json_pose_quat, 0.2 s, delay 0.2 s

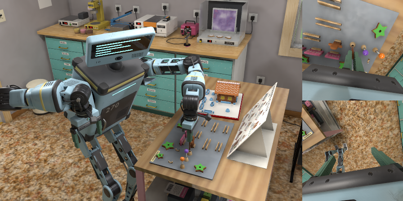R 328 -375 261, 0 0 -100, 0 -100 0, 110. L 548 59 104, 0 -1 -100, 29 -96 1, 7. Base. Camera 1237 -962 1012, -59 64 -49, 75 66 -4
{"right": {"position": [0.328, -0.375, 0.261], "rotation": [0.000, -1.000, 0.000, 0.000], "gripper": 0.110}, "left": {"position": [0.548, 0.059, 0.104], "rotation": [0.003, 0.989, 0.145, 0.001], "gripper": 0.007}, "base": [0.000, 0.000, 0.000]}

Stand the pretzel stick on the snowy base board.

{"left": {"position": [0.544, 0.100, 0.166], "rotation": [0.001, 0.989, 0.147, 0.001], "gripper": 0.000}}
